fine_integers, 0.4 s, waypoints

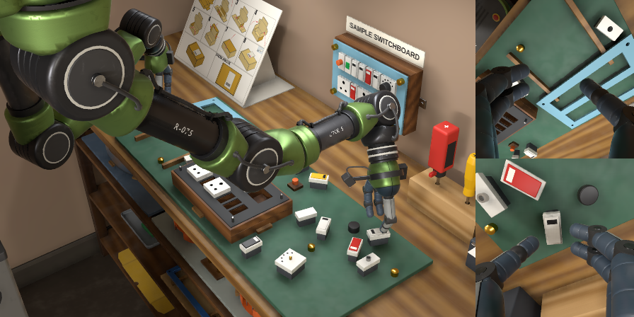R 652 -220 82, 0 1 -100, 39 92 1, 34, tips 0 -26 146, 12 25 146, -12 25 146. L 464 385 165, 0 -1 -100, 73 69 -1, 56, tips 0 37 146, 12 -36 147, -12 -36 147. Base. Camera -122 -948 1006, 41 69 -59, 84 -55 -6
65178,-22031,8221,6218,30788,83,3392,0,-2617,14564,1152,2472,14648,-1151,2497,14642,46446,38510,16498,-12432,-28846,108,5580,0,3718,14560,1151,-3560,14664,-1152,-3585,14673,0,0,0

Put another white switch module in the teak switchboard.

65068,-22199,5421,6099,30827,81,3347,0,-2613,14504,1151,2473,14613,-1152,2467,14610,46446,38510,16498,-12477,-28826,125,5683,0,3705,14564,1152,-3636,14667,-1151,-3620,14677,5,-21,0
